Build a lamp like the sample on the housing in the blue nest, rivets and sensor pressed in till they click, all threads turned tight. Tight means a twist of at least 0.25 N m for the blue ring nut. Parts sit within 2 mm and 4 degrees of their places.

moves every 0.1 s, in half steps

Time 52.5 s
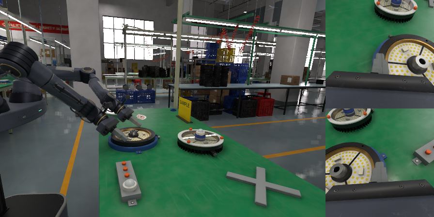C512 R460582451580558484481499402000e378497412 L471582503580557483481499402000e376517567

hold
R498494499 L497496501
R496480500 L496478500
R494460504 L492454503
R487438512 L483428517500498500500
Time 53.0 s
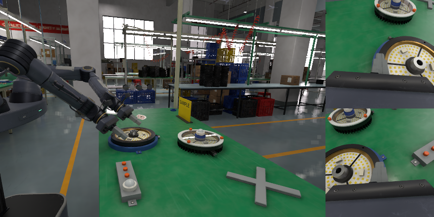C512 R460578450580558484481499402000e377494411 L471578503580557483481499402000e376514568

R481426523500498500500 L472420534
R471432547500496500500 L459434561500496500500
R465452570500494500500 L450462586500494500500
R460472592500492500500 L446484601500492500500
R460490594500492500500 L445494603500492500500e450488586
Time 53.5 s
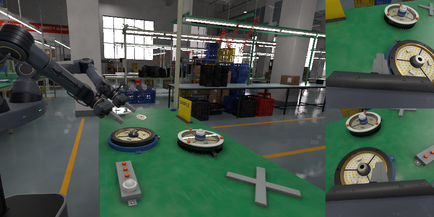C512 R453564464581557487485499401000e376483416 L460564519581557487485499401000e368502585

R458500597500492500500 L445500605500492500500
R458500597500492500500 L445500605500492500500
R461498596500492500500 L446500601500492500500
R458500597500492500500 L445500605500490500500
R460500594500492500500 L446500601500492500500
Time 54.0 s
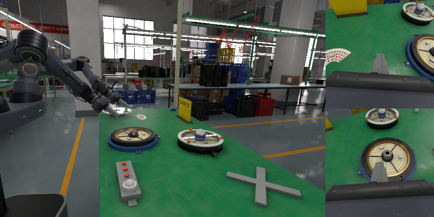C512 R443564489581558493492499400000e381485431 L446565547582557493493499400000e352498605

R460498594500492500500 L445500599502492501500
R459498596500492500500 L444498601502492501500
R459498596501492498500 L444498601500492500500
R460498594501492498500 L446500601500492500500
R460500594502490501500 L446500601500492500500
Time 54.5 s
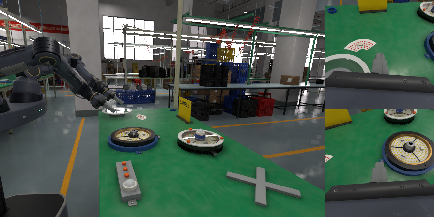C512 R433564511582557498499499400000e383488449 L433565570582557498499499400000e332494618

R457500595502490501500 L445498603500492500500
R458498593500492500500 L444498601500492500500
R460498594500492500500 L445498599501492498500
R459498596500492500500 L443500603502492501500
R458498593500492500500 L443500603502492501500
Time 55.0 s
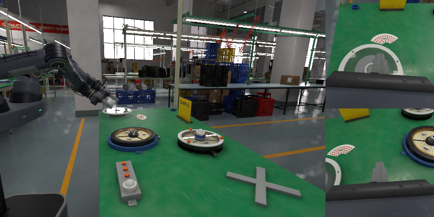C512 R422565539582557505507499400000e380492468 L418565599582557505507499400000e310490624

R458498593502490501500 L446498601500492500500
R460500594503490499500 L445498599500492500500
R460502592501492498500 L447500599500492500500
R466516583500492500500 L450512596501492498500
R477532566502494501500 L459528583501494498500
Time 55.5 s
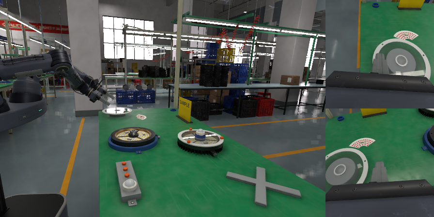C512 R413565561581557511513499401000e374497486 L405566623581558510513499401000e292488625

R492540538 L479540550500496500500
R501536513 L498540516
R502522501500498500500 L504528500
R499506497
hold
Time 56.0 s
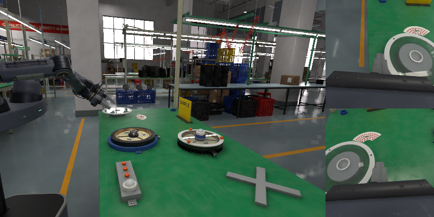C512 R411574568581558513516500401000e372503491 L402574632581557512515499401000e290496627

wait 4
L497496497
hold
L499496497
hold
hold
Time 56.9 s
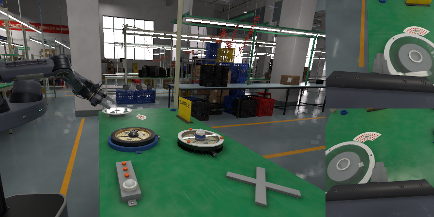C512 R411573568581558513516500401000e372503491 L402574632581557512515499401000e290496627

R515508501 L513506501
R531520503 L528518504502500501500
R545532505 L543530506
R545538505501502498500 L545534506
R535538503 L535534505
